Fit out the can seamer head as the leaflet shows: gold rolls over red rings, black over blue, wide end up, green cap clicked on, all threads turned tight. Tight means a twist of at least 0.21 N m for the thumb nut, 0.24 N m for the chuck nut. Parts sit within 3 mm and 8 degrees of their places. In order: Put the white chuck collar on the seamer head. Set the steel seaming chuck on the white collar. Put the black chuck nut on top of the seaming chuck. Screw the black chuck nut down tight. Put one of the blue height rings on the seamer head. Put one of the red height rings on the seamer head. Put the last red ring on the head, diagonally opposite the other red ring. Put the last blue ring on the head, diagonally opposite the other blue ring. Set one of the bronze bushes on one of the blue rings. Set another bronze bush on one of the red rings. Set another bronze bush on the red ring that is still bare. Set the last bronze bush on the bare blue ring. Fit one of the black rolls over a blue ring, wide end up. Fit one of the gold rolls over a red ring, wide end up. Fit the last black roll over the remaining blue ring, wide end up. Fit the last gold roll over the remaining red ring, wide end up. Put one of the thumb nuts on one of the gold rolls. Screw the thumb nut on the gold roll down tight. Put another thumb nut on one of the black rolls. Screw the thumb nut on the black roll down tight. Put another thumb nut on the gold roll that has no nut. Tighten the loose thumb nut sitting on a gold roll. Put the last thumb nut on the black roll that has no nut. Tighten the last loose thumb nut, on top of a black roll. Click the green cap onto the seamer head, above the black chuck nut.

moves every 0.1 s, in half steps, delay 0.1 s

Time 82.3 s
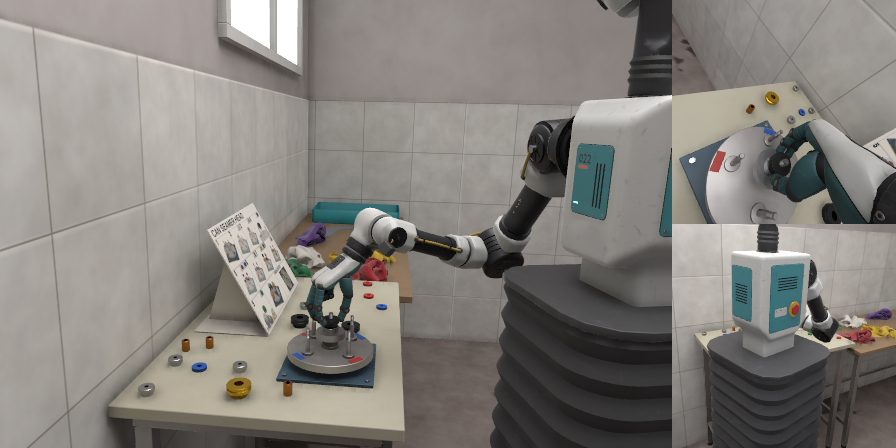C511 R500603513500600500402500482029t514525624i524569626m506570625r490540559l479540553e599579530

R499500499501612501500
R499500499503618500500r499501499l500501499
R500498497501606499500t501508498i500496499m500497499
R500494497501530499500t500503500i500499500m500499500r500501500
R500488500501442499500t500499500i500501500m500501500r501499500l500499501
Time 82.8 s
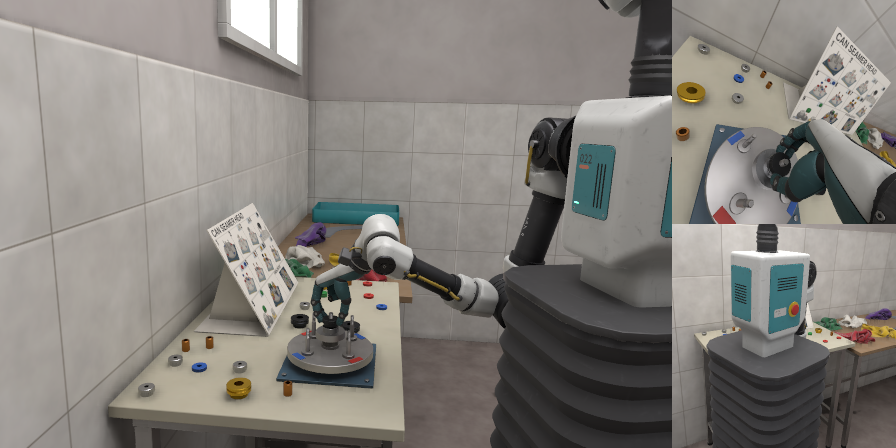C511 R500603512499600499425500566029t514525624i524569626m506570625r490541557l478541551e592588498

R501486501501398501500t501497500i500503500m500503500
R503484500501392501500t499496500i500505500m500505500
R503490497500392500500t499495500i500506500r499500503l500500502
R500492494497392500500t500496500r499499504l501498503
R500496494497394500500t500498500r499501505l501499505
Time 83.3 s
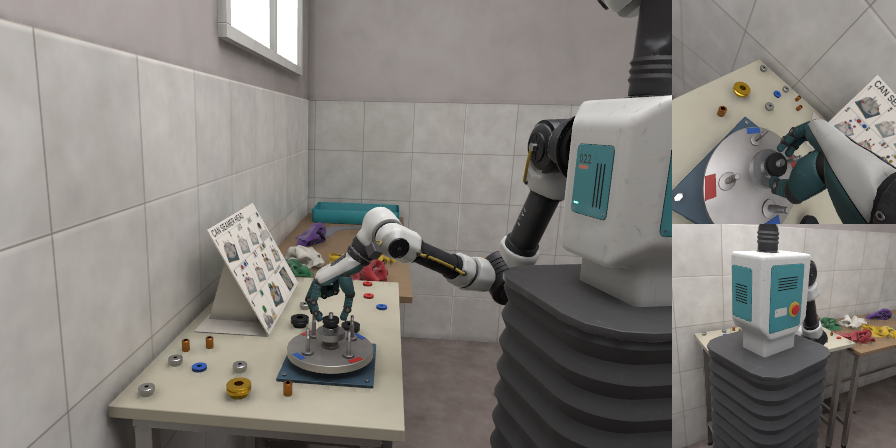C511 R500602513500600501401501486041t515519625i524575626m506575625r490540558l478540553e598575536

R500496494497398500500r500500505l500500503
R500496497497400500500t500506500i500494500m500495500r500500505l500500504
R499496499497402500500
R499500499497404500500t500506500i500493500m500495500
R497504497497398500500t500505500i500494500m501500500
